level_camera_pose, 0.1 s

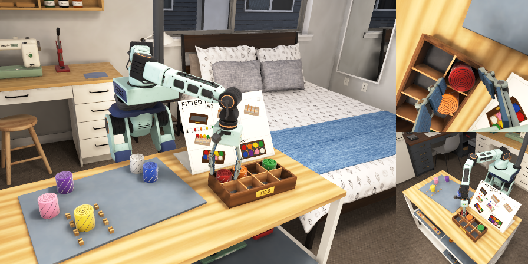R 122 618 1010, 0 100 0, -95 0 31, 76. Base. Camera 1474, 2 42 91, 100 -4 0
R530655503500600500405500531076 B500500500

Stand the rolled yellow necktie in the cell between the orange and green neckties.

R530654503500600500405500531076
